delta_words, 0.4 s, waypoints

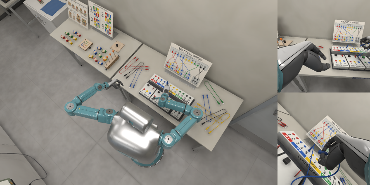R 83 1399 619, 13 91 39, 38 -41 83, 2, tips 18 34 106, 19 56 108, 6 45 62. L -336 1327 641, 67 71 -23, -33 0 -95, 9, tips 15 -29 125, 15 -64 126, 6 -44 75. Base. Camera 2387, -12 91 39, 99 13 0

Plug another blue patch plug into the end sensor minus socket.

R left 16 down 11 near 12 tipnear 8 ccw 14 tipright 18 close 2t501504498i501495497m500500500 L right 0 close 1t500500500i500500500m500500500 B500500500
